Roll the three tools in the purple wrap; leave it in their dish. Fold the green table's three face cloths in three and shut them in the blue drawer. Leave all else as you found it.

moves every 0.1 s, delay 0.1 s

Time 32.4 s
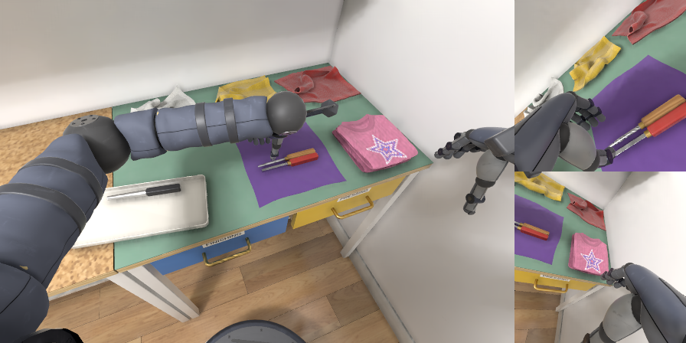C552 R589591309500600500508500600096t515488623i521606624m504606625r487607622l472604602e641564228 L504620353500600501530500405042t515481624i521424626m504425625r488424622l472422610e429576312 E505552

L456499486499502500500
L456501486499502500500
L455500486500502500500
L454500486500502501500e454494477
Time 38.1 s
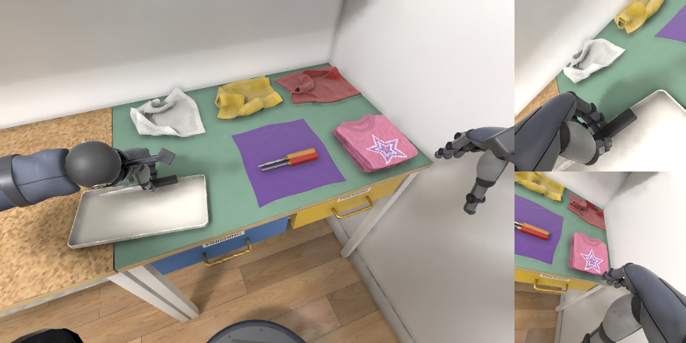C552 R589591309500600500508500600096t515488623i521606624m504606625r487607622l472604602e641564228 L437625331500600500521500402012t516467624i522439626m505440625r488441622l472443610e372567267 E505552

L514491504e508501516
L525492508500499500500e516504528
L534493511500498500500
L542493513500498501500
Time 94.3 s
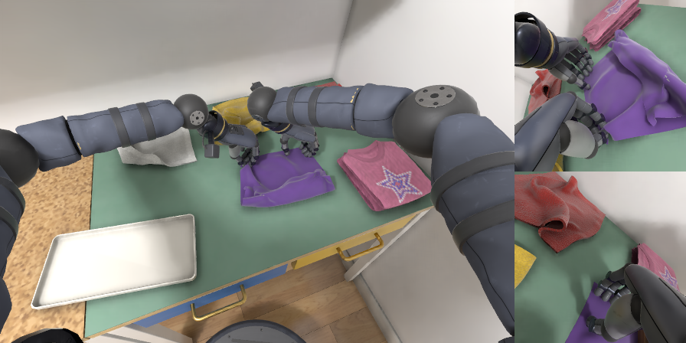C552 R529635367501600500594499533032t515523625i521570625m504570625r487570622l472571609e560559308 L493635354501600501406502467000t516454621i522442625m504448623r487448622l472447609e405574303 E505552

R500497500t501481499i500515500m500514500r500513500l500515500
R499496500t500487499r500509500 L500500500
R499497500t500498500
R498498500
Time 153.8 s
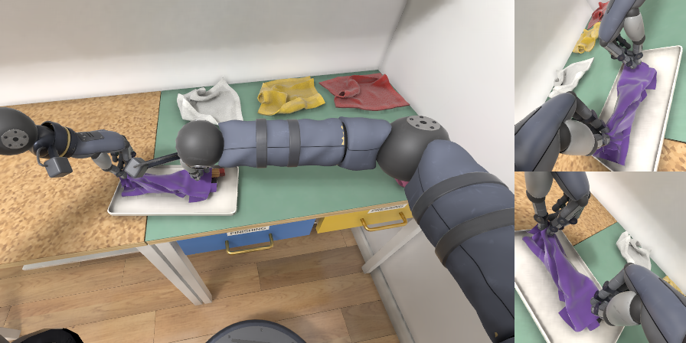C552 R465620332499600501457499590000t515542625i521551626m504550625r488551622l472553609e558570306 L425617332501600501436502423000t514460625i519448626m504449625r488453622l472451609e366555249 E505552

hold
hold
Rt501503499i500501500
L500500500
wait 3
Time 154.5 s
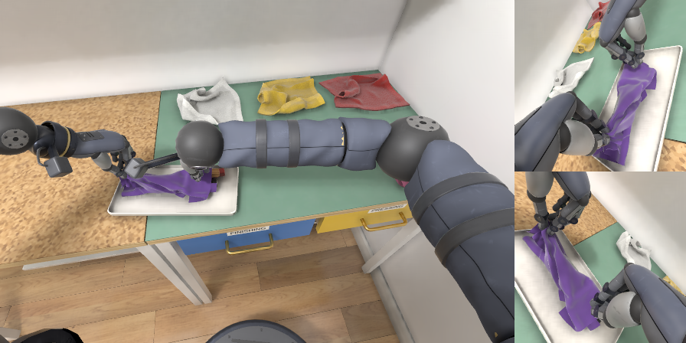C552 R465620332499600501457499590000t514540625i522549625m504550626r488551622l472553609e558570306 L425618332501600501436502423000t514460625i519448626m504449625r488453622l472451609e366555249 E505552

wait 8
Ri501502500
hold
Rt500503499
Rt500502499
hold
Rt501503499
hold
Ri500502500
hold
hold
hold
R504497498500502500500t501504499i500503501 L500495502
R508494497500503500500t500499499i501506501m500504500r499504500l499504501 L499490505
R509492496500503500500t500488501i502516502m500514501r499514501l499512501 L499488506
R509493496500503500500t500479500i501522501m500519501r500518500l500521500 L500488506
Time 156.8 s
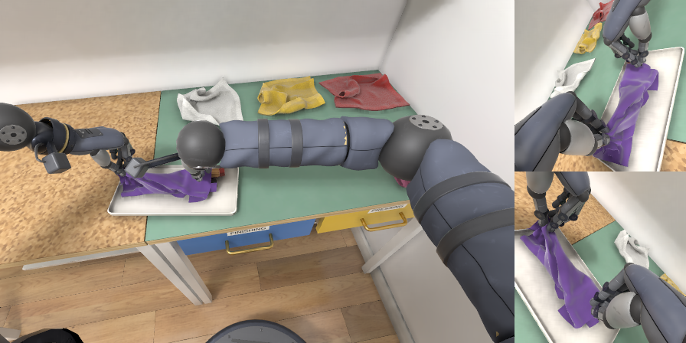C552 R467619331499600501460499591000t514540624i522551626m504551625r487552622l472554609e559570306 L425615333501600501436502423000t514460625i519448626m504449625r488453622l472451609e366555249 E505552

R509494497500503500500t501481500i499520499m500519500r501519500l501518499 L500488506
R508495497500502500500r501512499 L500488506
R507495497500503500500i499505499l501505500 L500489505
R507495498500503500500t500499500l500502500 L500489505
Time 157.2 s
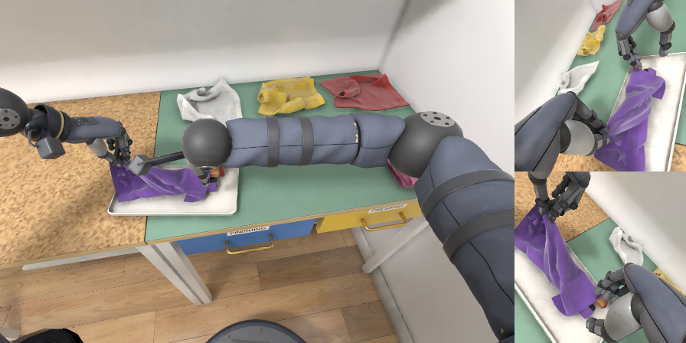C552 R471616330499600501464499593040t515519624i521574626m504573626r488574622l472575609e562568307 L425610336501600501436502423000t514460625i519448626m504449625r488453622l472451609e366554251 E505552

R507496498500503499500 L500488505
R507496498500503500500t500501500i500499500 L500488506
R506496498500502500500 L500488506
R506497498500503500500 L501489505
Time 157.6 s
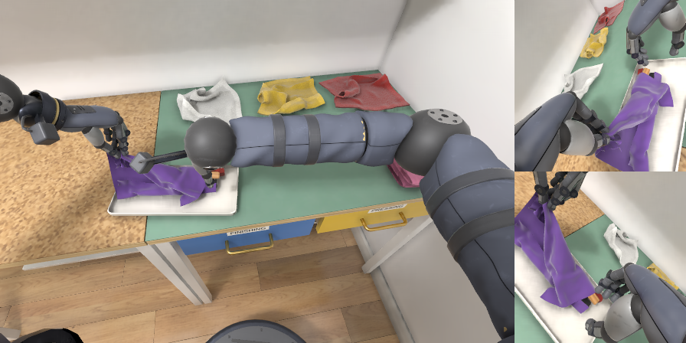C552 R474614329499600502468498595040t515519624i521574626m504574626r488575621l472577609e564567307 L425605338501600501436502423000t514460625i519448626m504449625r488453622l472451609e367553253 E505552

R506497498500503500500e501500500 L502489506e502493506
R506497499500503500500 L502488506
R506498499500503500500 L502487506
R505498499500502500500 L502490504
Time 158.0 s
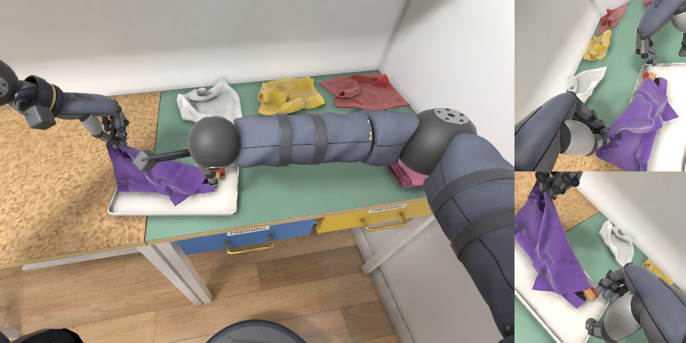C552 R477613328499600502472498596040t515519624i521574626m504574626r488575621l472577609e566567307 L426600341501600501436502423000t514460625i519448626m504449625r488453622l472451609e367551255 E505552

L501493503
hold
hold
hold
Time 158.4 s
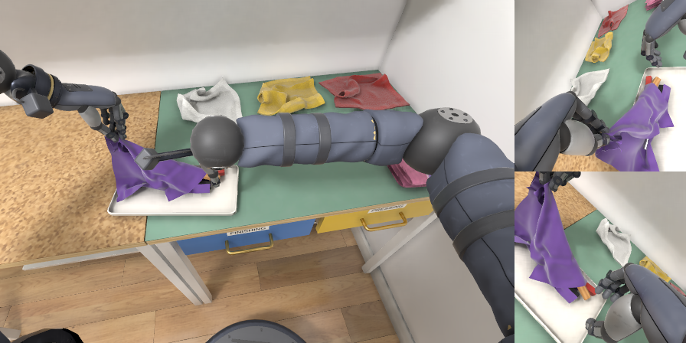C552 R478612328499600502474498596040t515519624i521574626m504574626r488575621l472577609e566567307 L426597342501600501436502423000t514460625i519448626m504449625r488453622l472451609e368550256 E505552

R500500500500501500500
hold
L501499500
L501495499
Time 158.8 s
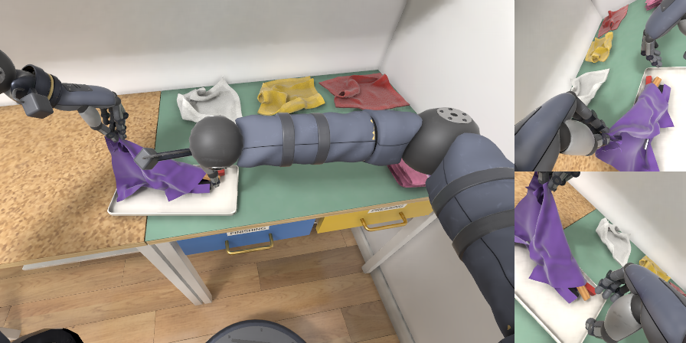C552 R478612328499600502474498597040t515519624i521574626m504574626r488575621l472577609e566567307 L426597342501600501436502423000t514460625i519448626m504449625r488453622l472451609e368550256 E505552

L502491498
L503489498
L503489499
L503489498
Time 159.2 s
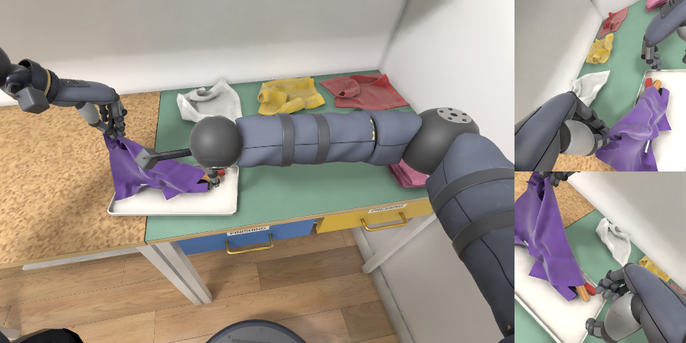C552 R478612328499600502474498597040t515519624i521574626m504574626r488575621l472577609e566567307 L427594342501600501436502423000t514460625i519448626m504449625r488453622l472451609e368550256 E505552

L503489498
L503489498
L503489498
L503489499
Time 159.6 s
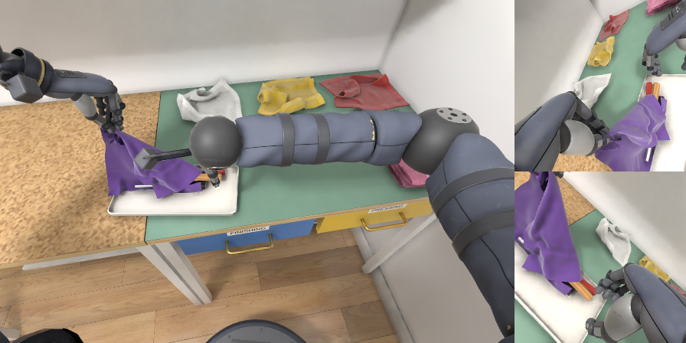C552 R478612328499600502474498597040t515519624i521574626m504574626r488575621l472577609e566567307 L428589341501600501436502423000t514460625i519448626m504449625r488453622l472451609e368549257 E505552

L503489499
L502489498
L503489498
L503489498
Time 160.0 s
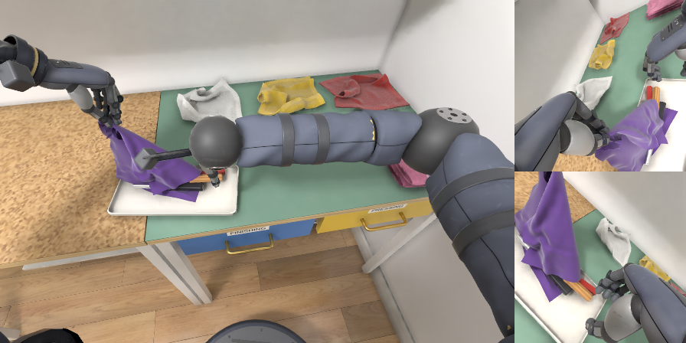C553 R478612328499600502474498597040t515519624i521574626m504574626r488575621l472577609e566567307 L429585340501600501436502423000t514460625i519448626m504449625r488453622l472451609e368548257 E505552

L502490498
L501494499
hold
hold
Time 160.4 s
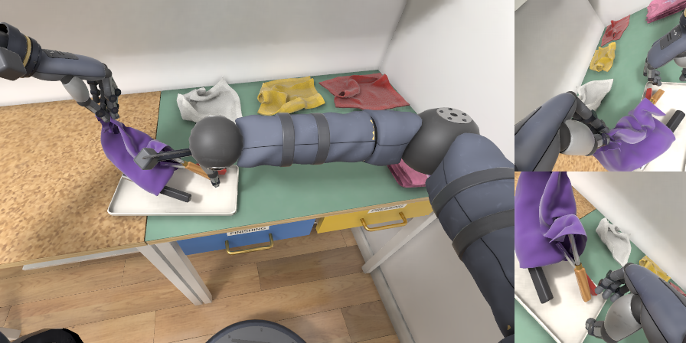C552 R478612328499600502474498597040t515519624i521574626m504574626r488575621l472577609e566567307 L430581340501600501436502423000t514460625i519448626m504449625r488453622l472451609e368547257 E505552

hold
hold
hold
hold
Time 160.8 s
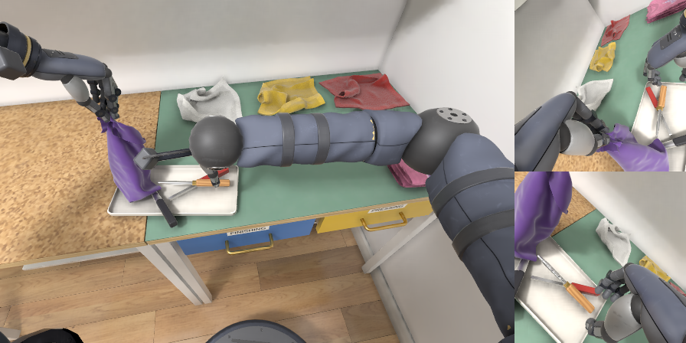C552 R478612328499600502474498597040t515519624i521574626m504574626r488575621l472577609e566567307 L430581340501600501436502423000t514460625i519448626m504449625r488453622l472451609e368547257 E505552

hold
hold
hold
hold
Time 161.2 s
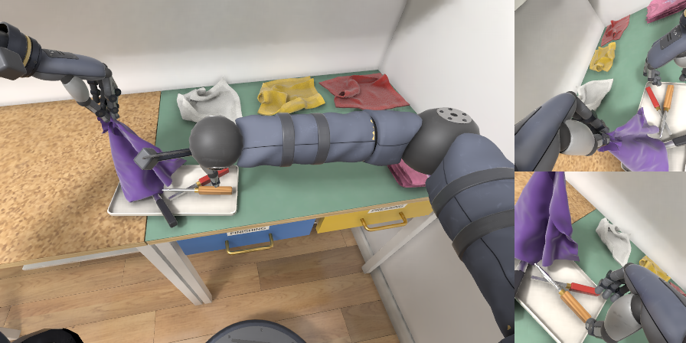C552 R478612328499600502474498597040t515519624i521574626m504574626r488575621l472577609e566567307 L430581340501600501436502423000t514460625i519448626m504449625r488453622l472451609e368547257 E505552

hold
hold
hold
hold
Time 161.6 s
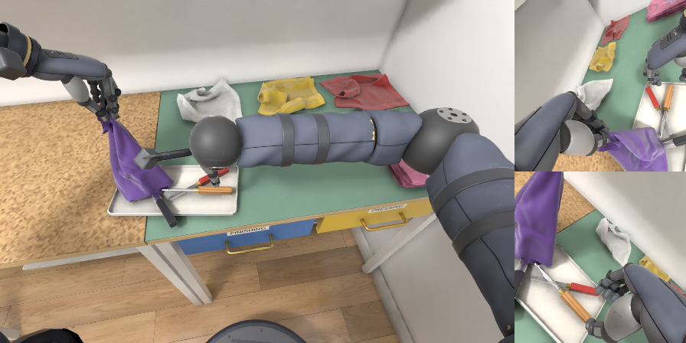C552 R478612328499600502474498597040t515519624i521574626m504574626r488575621l472577609e566567307 L430581340501600501436502423000t514460625i519448626m504449625r488453622l472451609e368547257 E505552

hold
hold
hold
hold
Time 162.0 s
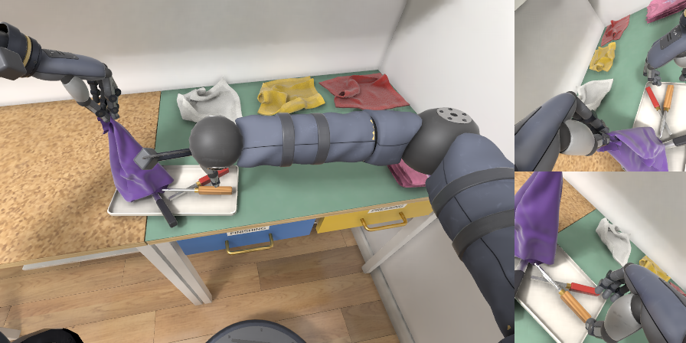C552 R478612328499600502474498597040t515519624i521574626m504574626r488575621l472577609e566567307 L430581340501600501436502423000t514460625i519448626m504449625r488453622l472451609e368547257 E505552

hold
hold
hold
hold
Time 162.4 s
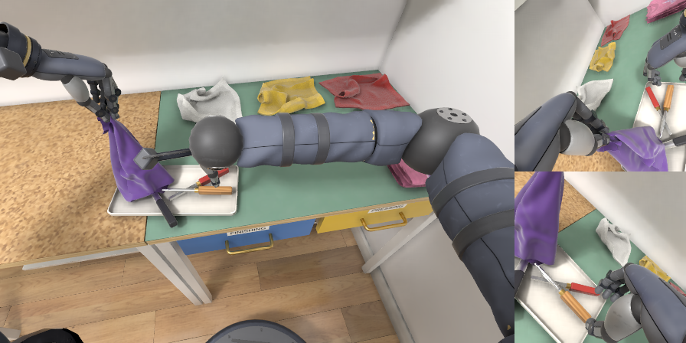C552 R478612328499600502474498597040t515519624i521574626m504574626r488575621l472577609e566567307 L430581340501600501436502423000t514460625i519448626m504449625r488453622l472451609e368547257 E505552

hold
hold
hold
hold
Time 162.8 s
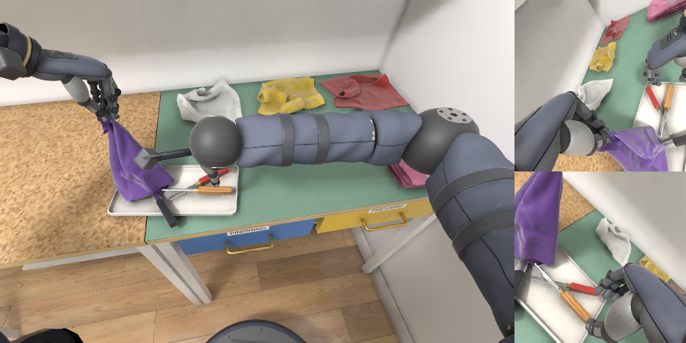C552 R478612328499600502474498597040t515519624i521574626m504574626r488575621l472577609e566567307 L430581340501600501436502423000t514460625i519448626m504449625r488453622l472451609e368547257 E505552

hold
hold
hold
hold
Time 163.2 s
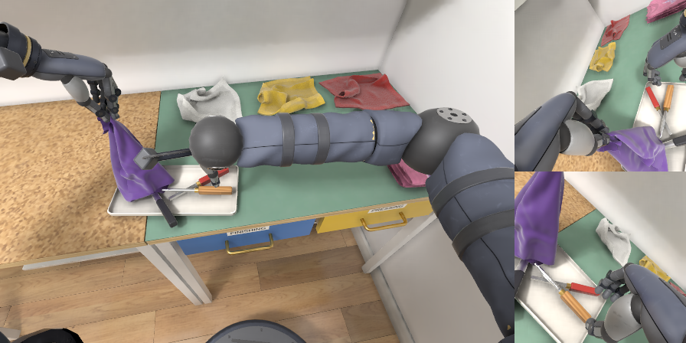C552 R478612328499600502474498597040t515519624i521574626m504574626r488575621l472577609e566567307 L430581340501600501436502423000t514460625i519448626m504449625r488453622l472451609e368547257 E505552

hold
hold
hold
hold
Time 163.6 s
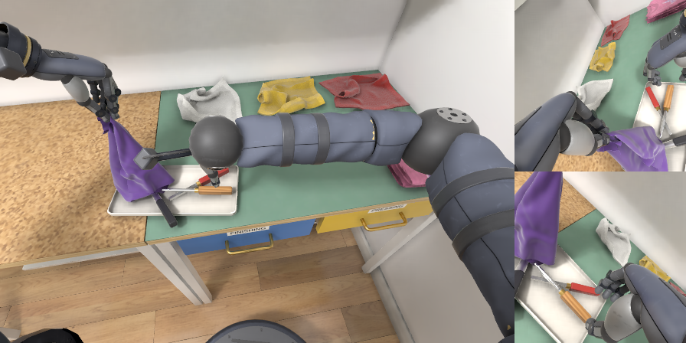C552 R478612328499600502474498597040t515519624i521574626m504574626r488575621l472577609e566567307 L430581340501600501436502423000t514460625i519448626m504449625r488453622l472451609e368547257 E505552

hold
hold
hold
hold
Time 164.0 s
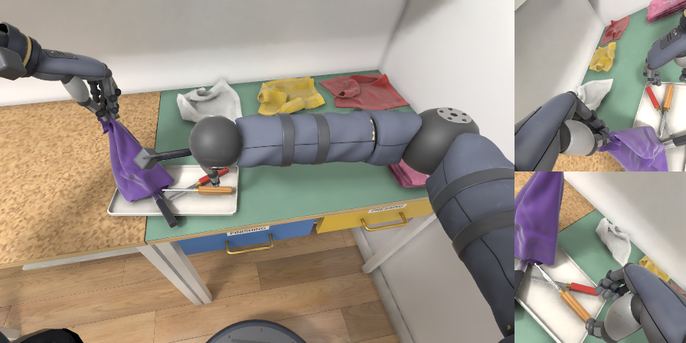C552 R478612328499600502474498597040t515519624i521574626m504574626r488575621l472577609e566567307 L430581340501600501436502423000t514460625i519448626m504449625r488453622l472451609e368547257 E505552

hold
hold
hold
hold
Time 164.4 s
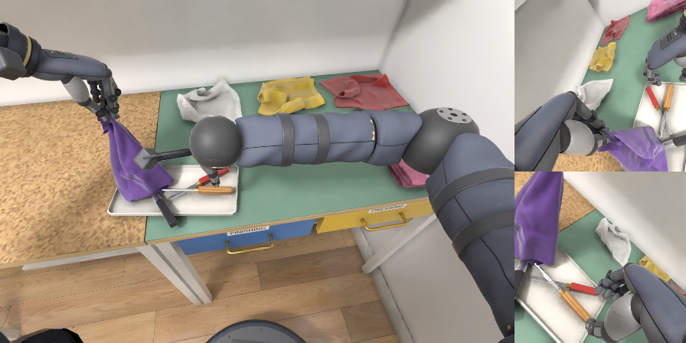C552 R478612328499600502474498597040t515519624i521574626m504574626r488575621l472577609e566567307 L430581340501600501436502423000t514460625i519448626m504449625r488453622l472451609e368547257 E505552

hold
hold
hold
hold
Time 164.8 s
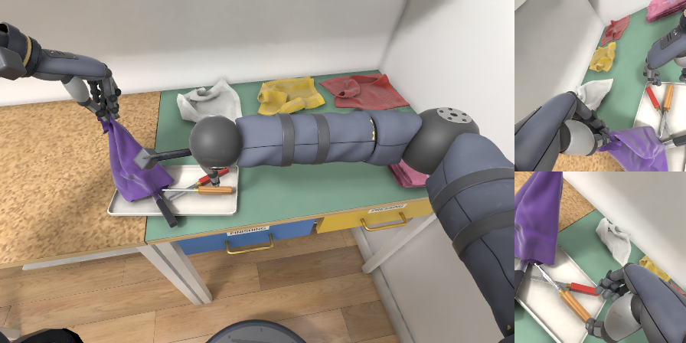C552 R478612328499600502474498597040t515519624i521574626m504574626r488575621l472577609e566567307 L430581340501600501436502423000t514460625i519448626m504449625r488453622l472451609e368547257 E505552

hold
R505498500 L500496500501500499500
R511496500 L499492499503500498500
R514495500 L498490499504500497500
R514495500499500500500 L498489499504500497500
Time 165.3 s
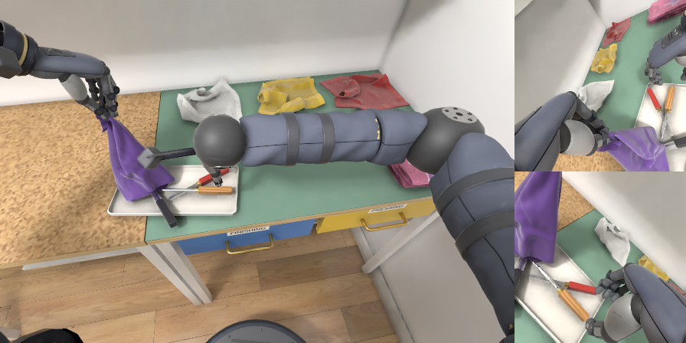C553 R481611328499600502474498597040t515519624i521574626m504574626r488575621l472577609e570566306 L429579340503600504436505423000t514460625i519448626m504449625r488453622l472451609e368548255 E505552

R514495501 L498490500504500497500
R514495502 L499490500504500497500
R515496501 L499490499504500496500
R515496501 L499490499503500496500
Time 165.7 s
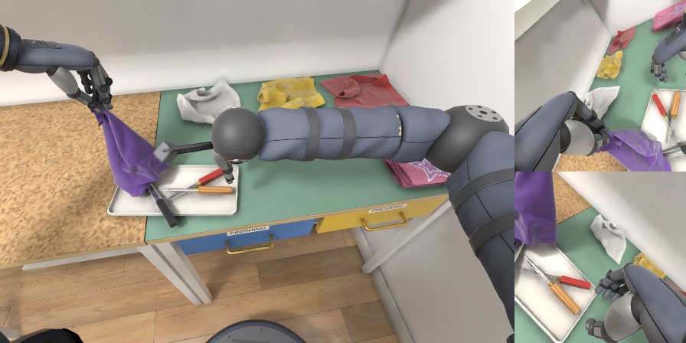C553 R487609329499600501474499597040t515519624i521574626m504574626r488575621l472577609e576564305 L429575340508599510436513424000t514460625i519448626m504449625r488453622l472451609e367549252 E505552

R516496502 L499489499503500497500
R516496502 L499489499504500497500
R516496502499500499500 L500490499504500497500
R516495503 L499490499504500497500
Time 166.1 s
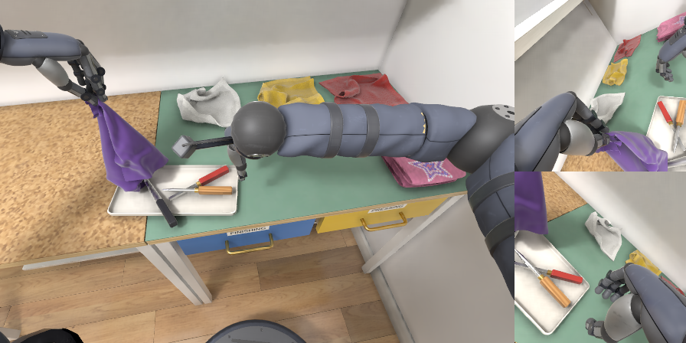C552 R493608330500600501474499597040t515519624i521574626m504574626r488575621l472577609e582563304 L429570340513598515437520425000t514460625i519448626m504449625r488453622l472451609e366550250 E505552

R517496503 L499489499504500497500
R517496503 L500489499504500497500
R518496503 L500489499504500496500
R519497504 L500489499504500496500
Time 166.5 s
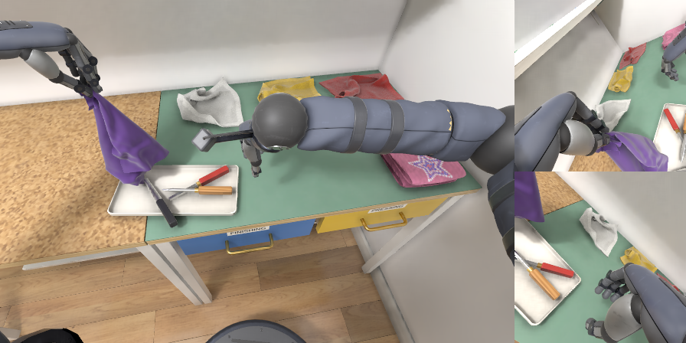C552 R501606331500600500474500597040t515519624i521574626m504574626r488575621l472577609e589562302 L429565339517596521438528426000t514460625i519448626m504450625r488453622l472451609e366551248 E505552

R519497503 L499488500505500496500
R519496503e519503491 L500488500505500496500
R520496504e517503491 L500488499505500496500
R521497505e517499491 L500488499505500496500
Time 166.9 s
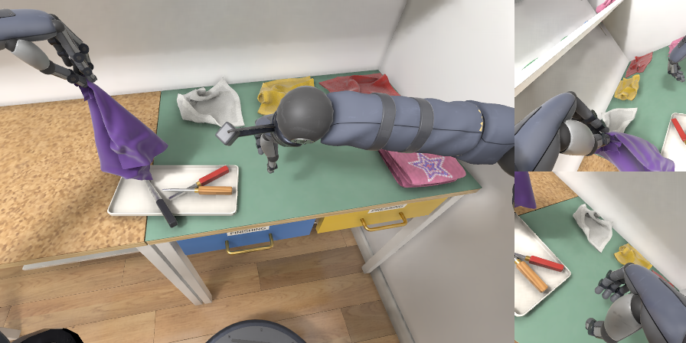C552 R509605333500600500474500597040t515519624i521574626m504574626r488575621l472577609e597563298 L429561340523593528440537429000t514460625i519448626m504450625r488453622l472451609e365553245 E505552

R521497505e518498490 L500488499505500496500
R521496505e519497489 L500488499504500496500
R522497504 L501488499504500495500
R523497505 L501488499505500495500
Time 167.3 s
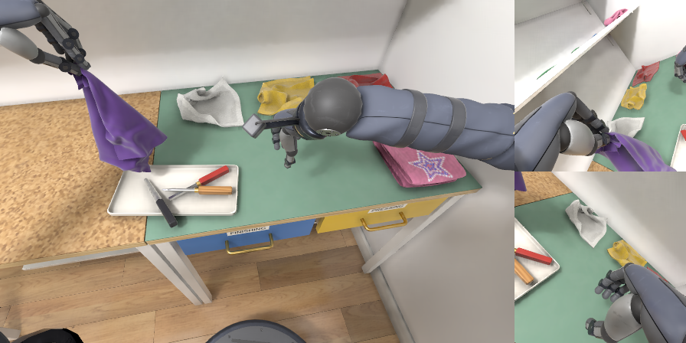C552 R518603335500600500474500597040t515519624i521574626m504574626r488575621l472577609e605561293 L429555339529589534443545431000t514460625i519448626m504450625r488453622l472451609e365554243 E505552

R523497505 L501487499505500496500
R523497505 L501487499505500496500
R524497506 L501487499505500496500
R523498506 L501488499504500496500
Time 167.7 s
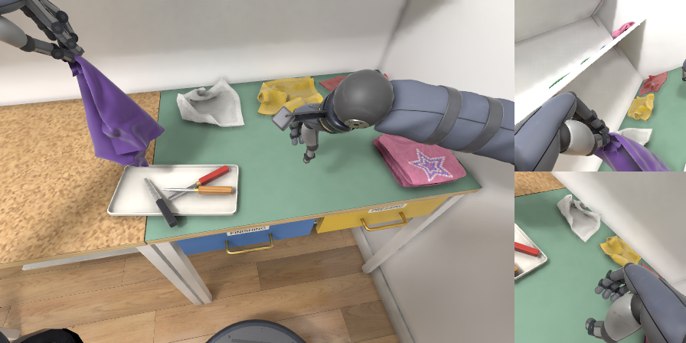C552 R529601337500600500474500597040t515519624i521574626m504574626r488575621l472577609e613560288 L429549339535584541446554435000t514460625i519448626m504450625r488453622l472451609e365554241 E505552

R514499503 L500493500503500498500
R505499501
L500500500
hold
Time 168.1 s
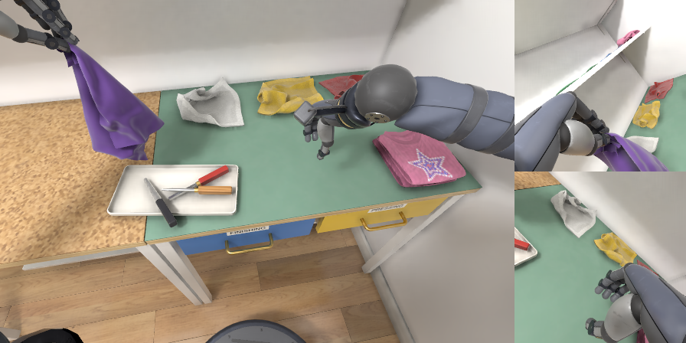C552 R534601339500600500474500597040t515519624i521574626m504574626r488575621l472577609e616560285 L429546339537582544447557437000t514460625i519448626m504450625r488453622l472451609e364555241 E505552

hold
hold
hold
R502500502499500504500 L509500503
R505500504499501507500 L519500506
